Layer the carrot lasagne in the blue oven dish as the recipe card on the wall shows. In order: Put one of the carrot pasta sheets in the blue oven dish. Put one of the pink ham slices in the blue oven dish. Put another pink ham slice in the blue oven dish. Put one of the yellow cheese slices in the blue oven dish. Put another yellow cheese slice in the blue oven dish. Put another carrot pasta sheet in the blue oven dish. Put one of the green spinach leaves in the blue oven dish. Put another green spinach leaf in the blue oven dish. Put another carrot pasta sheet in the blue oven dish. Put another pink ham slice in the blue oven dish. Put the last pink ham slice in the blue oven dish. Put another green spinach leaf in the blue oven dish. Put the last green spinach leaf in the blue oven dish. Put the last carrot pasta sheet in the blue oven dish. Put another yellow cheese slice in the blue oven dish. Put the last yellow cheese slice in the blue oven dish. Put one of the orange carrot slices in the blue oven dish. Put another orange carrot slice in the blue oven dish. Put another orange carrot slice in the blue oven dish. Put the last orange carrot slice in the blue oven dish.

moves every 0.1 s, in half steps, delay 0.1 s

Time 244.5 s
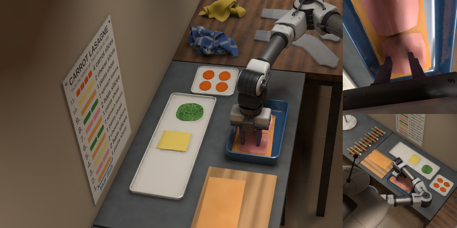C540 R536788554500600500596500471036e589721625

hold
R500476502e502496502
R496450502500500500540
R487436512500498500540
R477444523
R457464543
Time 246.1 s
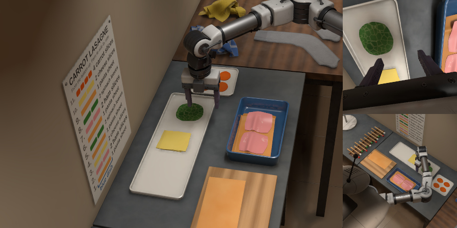C540 R500775589501600500597499476076e583714622

R449502548
R471502528
hold
hold
hold
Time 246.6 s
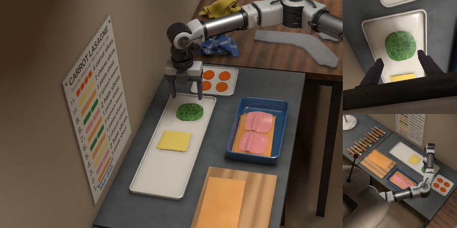C540 R490775600501600500597499477076e577714618

R500500500
R500504500
R502526500500496500500e500520500
R504552500500492500500
R504566500500492500500
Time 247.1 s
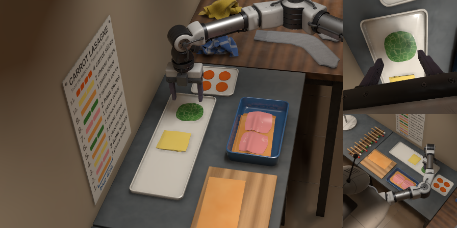C540 R490778600500600500598500479076e577716618

R504564500500492500500
R502552500
R502536498
R500518498
hold
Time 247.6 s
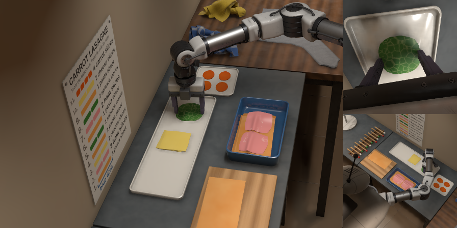C540 R490790600500600500599500483076e577723618

hold
R500510498500498498500
R487510490500484498500
R476510483498466498500
R478510483498438496500
R491510491498416496500
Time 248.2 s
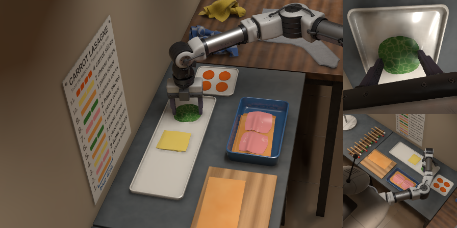C540 R487790598499600500600501499076e574722615

R500510496498402496500
R502510498498406496534
R502510498500438496500
hold
hold
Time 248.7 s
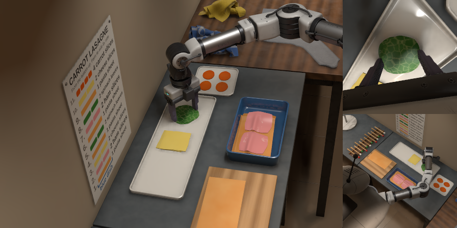C540 R486790598499600500580501560076e574722615

R504510500500498498500
hold
hold
R500508498502500496500
R502508498
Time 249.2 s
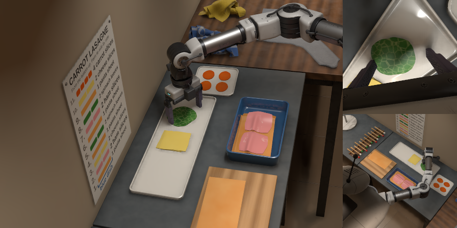C540 R487790598498600499578502562110e574722616

R506506503498500500500
R513504510495500505500
R518502514
R520502516
R518502514500500500500
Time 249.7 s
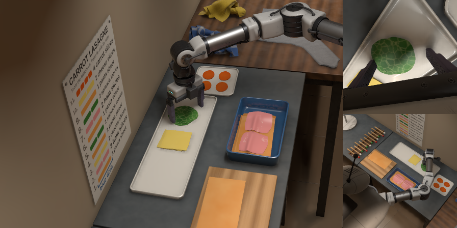C540 R489791599496600497578505562110e578722618

R518500516
R511492511502500496500
R507480505505500491460
R505462505505500493460
R511454511504500498460e507478507
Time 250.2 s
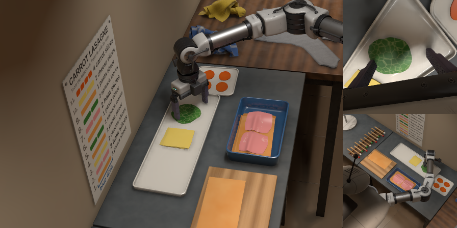C540 R492788602500600499578501562110e579719620

R522456517500500500500e524486517
R527464523
R520478516500500500460
R509494507500500500460
R500500500500500500461
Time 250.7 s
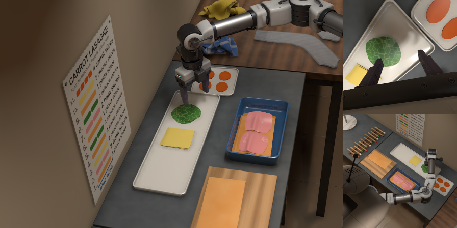C540 R497779606500600500578500562070e584716623

hold
hold
hold
hold
R486508486500502500538
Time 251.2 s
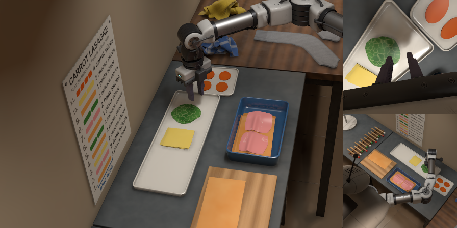C540 R497779606500600500578500562031e584716623

R471514473500506500500
R462520466500508500500
R464524470500508500500
R473534475500506500500
R482542484500506500500
